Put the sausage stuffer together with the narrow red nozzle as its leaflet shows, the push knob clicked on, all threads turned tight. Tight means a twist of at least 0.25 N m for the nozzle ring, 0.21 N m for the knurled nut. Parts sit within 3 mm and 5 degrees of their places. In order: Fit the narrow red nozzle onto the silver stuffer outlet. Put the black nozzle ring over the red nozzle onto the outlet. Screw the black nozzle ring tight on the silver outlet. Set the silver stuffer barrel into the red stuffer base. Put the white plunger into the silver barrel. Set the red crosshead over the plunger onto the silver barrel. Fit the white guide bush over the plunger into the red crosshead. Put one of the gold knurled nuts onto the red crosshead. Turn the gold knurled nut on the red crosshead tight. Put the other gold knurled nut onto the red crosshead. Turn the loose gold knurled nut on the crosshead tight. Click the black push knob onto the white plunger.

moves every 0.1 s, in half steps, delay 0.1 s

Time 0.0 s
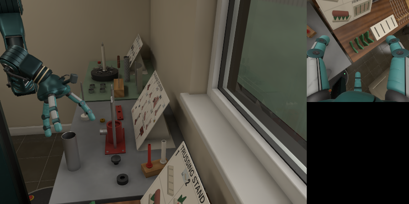C527 R432607413535583457422500437148t500416653i573542653m427542653e374598474

hold
R503500505t500506500i495497500m505497500
R510500512500500498500t500512500i490494500m510494500
R523502525503502496500t500511500i490494500m510494500
R535502539503502494500t500509500i491495500m509495500
R547502551505502493500t500506500i491495500m509495500
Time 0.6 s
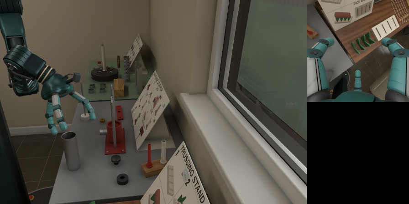C527 R435607416536583457422502438128t500428653i562536653m438536653e375599476

R556502561506502489500t500505500i491495500m509495500
R561502567508502489500t500505500i491495500m509495500
R561502567510500489500t500507500i491495500m509495500
R561502567510500489500t500508500i491495500m509495500
R559502565510500489500t500508500i490494500m510494500
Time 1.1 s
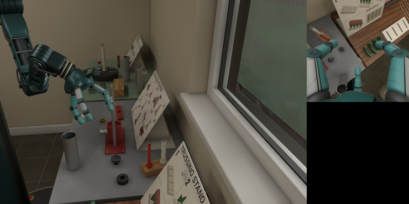C527 R449608431542582461421511439104t500436653i551529653m449529653e379602484

R561502565510500489500t500508500i490494500m510494500
R561502567510500489500t500508500i490494500m510494500
R558502563509500491500t500508500i490494500m510494500
R551502556509500491500t500509500i495497500m505497500
R538502542507500493500t500512500i495497500m505497500
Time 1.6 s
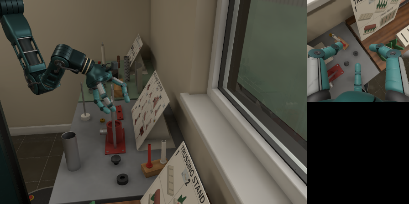C527 R465608448549581468423523441073t500449653i536521653m464521653e383604492

R524502528505500495500t500512500
R512500514t500504499i493496498m507496498
R505500507t500513496i481489493m519489493
Rt500503499i497498499m503498499
Rt500511498i491495497m509495497
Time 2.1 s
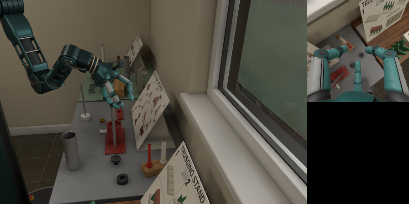C527 R471608454552581471423528442039t500466651i522513649m478513649e385604495

Rt500497502i510506503m490506503
B502500495
B506500481
R498500498 B512500462
R500502498500502500500 B518499446
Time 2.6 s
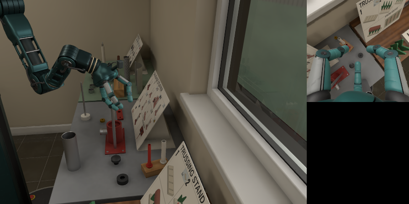C527 R470608451551581469422528445052t500465652i530517652m470517652e385604494

B522499436
R504502498 B523499432
B522499435
B518499444
B513499459
